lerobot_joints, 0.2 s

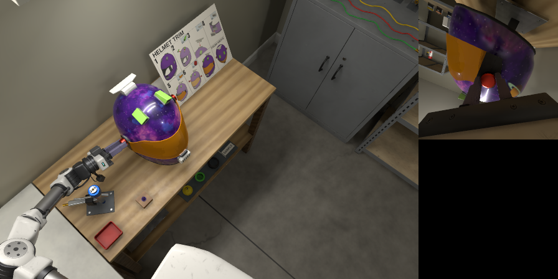R joints -9 98 127 86 -47 45 -79, 672 -450 933, -28 -96 -9, 79 -17 -59, 31. Torso joints 651. Base. Camera 157 -122 2083, 18 -41 -89, -86 -51 5
{"j1.pos": -9.1, "j2.pos": 97.6, "j3.pos": 127.2, "j4.pos": 85.8, "j5.pos": -47.1, "j6.pos": 45.5, "j7.pos": -78.6, "grip.pos": 28, "t1.pos": 650.8, "forward.pos": 0.0, "left.pos": 0.0, "turn_left.pos": 0.0}

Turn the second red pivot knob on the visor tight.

{"j1.pos": -11.0, "j2.pos": 94.1, "j3.pos": 122.9, "j4.pos": 84.9, "j5.pos": -39.7, "j6.pos": 44.4, "j7.pos": -55.6, "grip.pos": 0, "t1.pos": 651.2, "forward.pos": -0.1, "left.pos": 0.0, "turn_left.pos": 0.0}
